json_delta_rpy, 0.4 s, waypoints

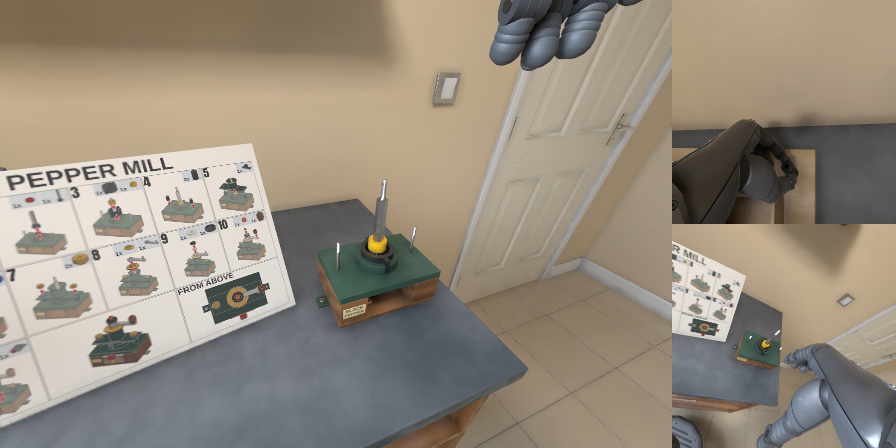R 304 -87 386, -3 0 -100, 100 0 -3, 96, tips 15 -12 123, 21 106 124, 4 106 125, -13 107 122, -28 104 102. L 631 657 40, 20 -17 -97, -65 -76 0, 4, tips 15 -33 124, 16 -60 126, 6 -44 71, -10 -40 63, -21 -39 57. Base. Head 0 17. Camera 215 2 367, 86 0 -52, 0 -100 0

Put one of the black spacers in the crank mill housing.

{"right": {"position": {"x": -0.1, "y": -0.1, "z": 0.0}, "rotation": {"roll": 0.1, "pitch": 0.0, "yaw": 0.0}, "thumb": {"thumb_x": -0.1, "thumb_y": 0.0, "thumb_z": 0.0}}, "left": {"position": {"x": 0.3, "y": -0.1, "z": 37.5}, "grip": 0.00, "thumb": {"thumb_x": 1.1, "thumb_y": -12.2, "thumb_z": -3.1}, "index": {"index_x": 1.8, "index_y": 11.3, "index_z": -3.7}, "middle": {"middle_x": 0.1, "middle_y": -0.2, "middle_z": -4.9}, "ring": {"ring_x": 0.1, "ring_y": 0.1, "ring_z": -4.9}, "little": {"little_x": 0.3, "little_y": -0.1, "little_z": -3.9}}, "base": {"forward": 0.0, "left": -0.1, "turn_left": 0.0}, "head": {"pan": 0.1, "tilt": 0.2}}
